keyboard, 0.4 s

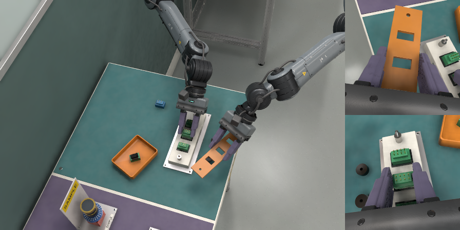R -49 1238 704, -24 67 -70, -95 0 32, 33. L 55 1193 605, -55 66 -51, -68 -1 73, 49. Base. Camera 1302, -7 85 53, 100 8 0

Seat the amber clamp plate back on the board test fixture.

R> f5 x11 L> x11
